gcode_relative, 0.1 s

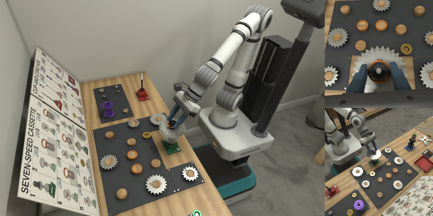R 449 143 147, 57 7 -82, 11 -99 0, 41. Camera 721 701 762, -28 -70 -66, -94 35 3

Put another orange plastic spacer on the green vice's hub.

G91 G1 X0.0 Y0.0 Z-1.5 A0.0 B0.0 C0.0 S32.3
